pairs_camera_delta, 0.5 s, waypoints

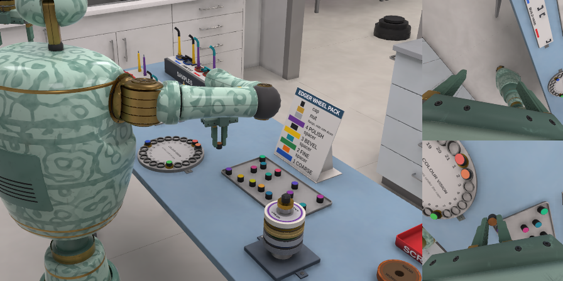R 26 6 1730, 0 88 47, 94 -16 30, 19. L -677 -339 1842, 0 88 47, 98 9 -17, 110. Base. Camera 911, 0 -88 -47

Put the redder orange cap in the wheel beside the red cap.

R: position x=-65 y=-3 z=+59 rotation rx=+0.2 ry=-5.6 rz=-3.0 grip=-19 | L: position x=+0 y=+0 z=+1 | base forward=+0 left=+0 turn_left=+0.0
